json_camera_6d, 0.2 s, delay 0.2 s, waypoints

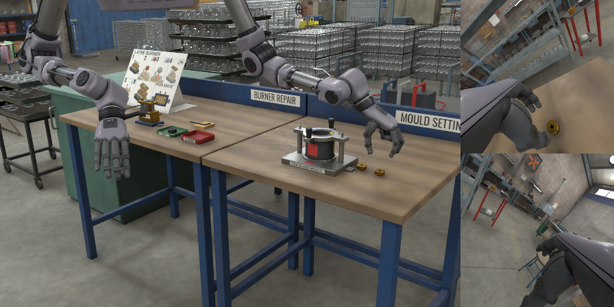R -261 44 1130, 9 100 4, 20 2 -98, 96, tips 15 -12 123, 26 105 124, 5 106 125, -16 106 122, -40 102 103. L 451 -7 1388, 4 94 34, -89 -12 44, 46, tips 15 -16 124, 23 -77 125, 5 -77 125, -11 -40 66, -27 -38 60. Base. Camera 552, -4 -94 -33
{"right": {"position": [-0.261, 0.044, 1.130], "rotation": [0.975, -0.097, 0.198, 0.201, 0.025, -0.979], "gripper": 0.096, "thumb": [0.015, -0.012, 0.123], "index": [0.026, 0.105, 0.124], "middle": [0.005, 0.106, 0.125], "ring": [-0.016, 0.106, 0.122], "little": [-0.040, 0.102, 0.103]}, "left": {"position": [0.451, -0.007, 1.388], "rotation": [-0.458, 0.313, -0.832, -0.888, -0.124, 0.443], "gripper": 0.046, "thumb": [0.015, -0.016, 0.124], "index": [0.023, -0.077, 0.125], "middle": [0.005, -0.077, 0.125], "ring": [-0.011, -0.040, 0.066], "little": [-0.027, -0.038, 0.060]}, "base": [0.000, 0.000, 0.000]}

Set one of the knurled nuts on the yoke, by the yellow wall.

{"right": {"position": [-0.261, 0.045, 1.130], "rotation": [0.975, -0.097, 0.198, 0.202, 0.025, -0.979], "gripper": 0.096, "thumb": [0.015, -0.012, 0.123], "index": [0.026, 0.105, 0.124], "middle": [0.005, 0.106, 0.125], "ring": [-0.016, 0.106, 0.122], "little": [-0.040, 0.102, 0.103]}, "left": {"position": [0.450, 0.001, 1.390], "rotation": [-0.459, 0.315, -0.831, -0.888, -0.124, 0.443], "gripper": 0.046, "thumb": [0.015, -0.016, 0.124], "index": [0.023, -0.076, 0.125], "middle": [0.005, -0.077, 0.125], "ring": [-0.011, -0.040, 0.066], "little": [-0.027, -0.037, 0.060]}, "base": [0.000, 0.000, 0.000]}
